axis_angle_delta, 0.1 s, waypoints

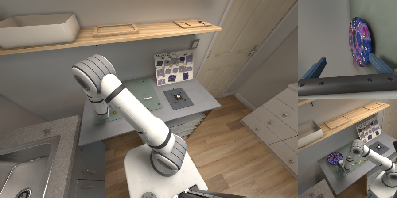R 620 248 112, 96 -9 -27, -27 2 -96, 110. Base. Head -21 50. Camera -4 122 705, 60 -23 -76, -36 -93 0

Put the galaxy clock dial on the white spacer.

position: 0.4 0.0 -1.2; rotation: -0.43 0.14 0.89 0.2
base: 0.1 0.0 0.0
head: 0.6 -0.5
